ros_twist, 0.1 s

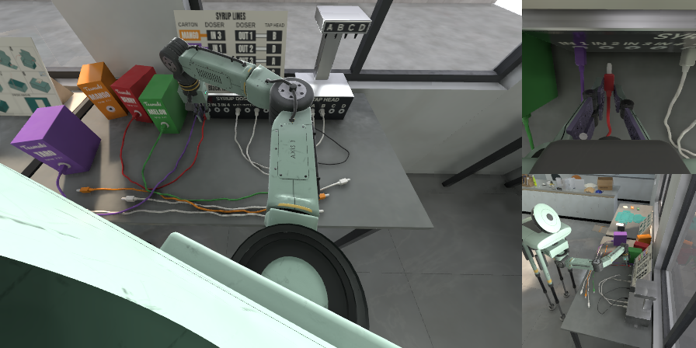R 671 487 76, 19 8 -98, 39 -92 0, 15. Base. Head 24 57. Camera 220 29 547, 50 22 -84, 41 -91 0

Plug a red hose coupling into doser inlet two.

twist: {linear: {x: 0.020, y: 0.020, z: -0.034}, angular: {x: -0.04, y: 0.02, z: -0.02}}
gripper: {position: 0.009}
cmd_vel: {linear: {x: 0.000, y: 0.000}, angular: {z: 0.00}}
head: {pan: 0.00, tilt: 0.00}
